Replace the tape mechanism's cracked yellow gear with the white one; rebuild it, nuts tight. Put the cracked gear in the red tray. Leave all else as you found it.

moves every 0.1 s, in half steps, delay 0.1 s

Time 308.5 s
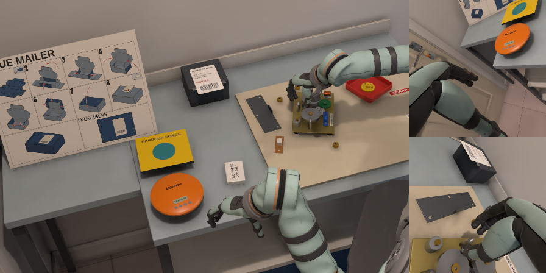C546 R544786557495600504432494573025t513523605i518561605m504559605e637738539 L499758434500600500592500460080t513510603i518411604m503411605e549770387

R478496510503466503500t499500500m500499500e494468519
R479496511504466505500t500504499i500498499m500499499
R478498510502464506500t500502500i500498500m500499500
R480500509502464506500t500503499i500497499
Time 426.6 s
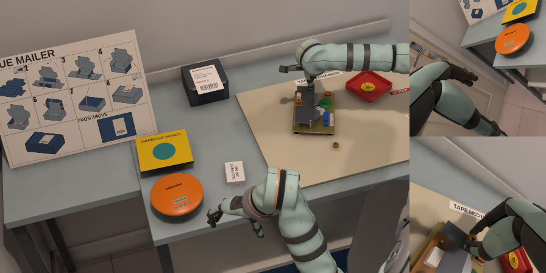C546 R556790578500600500527500596004t513527604i514549605m506538552e623742539 L499758434500600500592500460080t513510603i518411604m503411605e549770387

R503496497500498500500t500502500i500497499
R503496497500492500500t500499500i501500500
R503496495500474500500t500499500i501501500
R504496494500454500500t500499500i500501500
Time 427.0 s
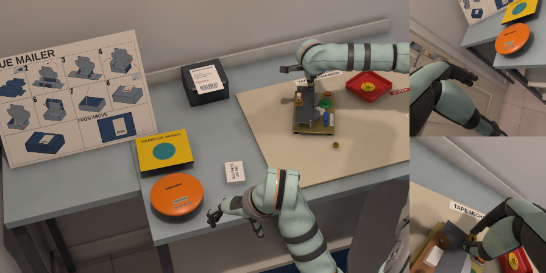C546 R556790578501600500525500597006t513526604i514551606m506538552e624742539 L499758434500600500592500460080t513510603i518411604m503411605e549770387

R504496494498430501500t500498500i500502500
R503496495498408501500t500497500i500502499e566432520
R501496497501398502500t500499500i500502499
R501496497499396503500
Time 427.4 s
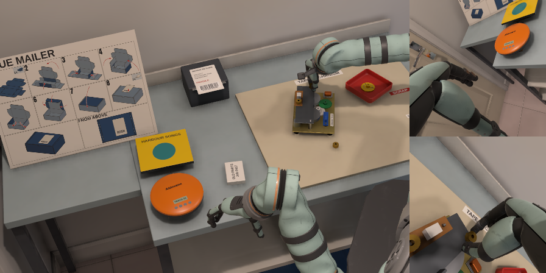C546 R557790577501600500474500597009t513524604i514554606m506538552e635732542 L499758434500600500592500460080t513510603i518411604m503411605e549770387

R501496496498398501500
R501496496498402501500
R502494499498412501500e482430521
R502492506501426502500
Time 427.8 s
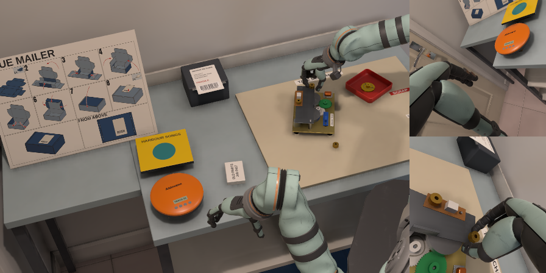C546 R557790576502600500414502551010t513524604i514556605m506538552e641715546 L499758434500600500592500460080t513510603i518411604m503411605e549770387

R500492506501432502500i500498500e494532496
R500494500498420501500e489574487
R501494497498406501500t500499500i500501500m500499504
R499494496499398503500
